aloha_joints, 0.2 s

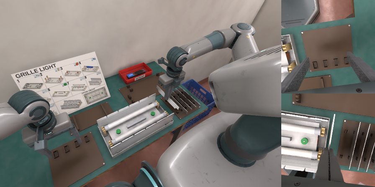R joints 102 46 -100 136 -86 83 -93, 428 -192 135, 0 0 -100, 3 -100 0, 1. L joints 128 70 -123 139 100 -82 -114, 395 344 166, 0 0 -100, -3 100 0, 100. Torso joints 610. Base. Camera 54 221 734, 57 -37 -73, -51 -86 3
[2.226, 1.217, -2.155, 2.418, 1.743, -1.437, -1.987, 0.78, 1.772, 0.804, -1.740, 2.371, -1.494, 1.457, -1.624, 0.01, 0.610, 0.000, 0.000, 0.000]

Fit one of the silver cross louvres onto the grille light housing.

[2.226, 1.218, -2.155, 2.419, 1.743, -1.437, -1.987, 0.78, 1.769, 0.630, -1.703, 2.333, -1.466, 1.448, -1.489, 0.00, 0.610, 0.000, 0.000, 0.000]
